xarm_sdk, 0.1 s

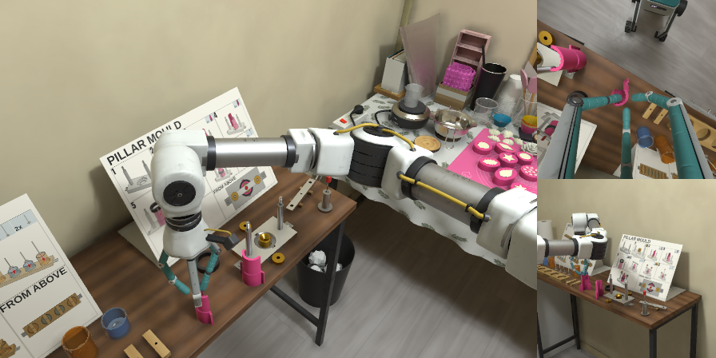R 613 -128 103, 1 3 -100, 29 96 3, 22, tips 0 -17 199, 15 8 199, -16 9 199. Base. Camera 279 223 798, 34 -68 -65, -90 -45 0
arm.set_servo_cartesian([613.2, -128.2, 102.5, 178.4, -0.1, 163.1])
arm.set_gripper_position(105)
arm.move_thumb(0.0, -16.6, 198.9)
arm.move_index(14.7, 8.4, 198.8)
arm.move_middle(-15.7, 8.9, 198.5)
base.move(0.0, 0.0, 0.0)

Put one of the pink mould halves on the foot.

arm.set_servo_cartesian([612.9, -128.2, 86.9, 178.2, 0.0, 163.6])
arm.set_gripper_position(88)
arm.move_thumb(0.0, -13.3, 197.6)
arm.move_index(11.7, 7.2, 198.2)
arm.move_middle(-13.2, 7.7, 198.4)
base.move(0.0, 0.1, 0.0)
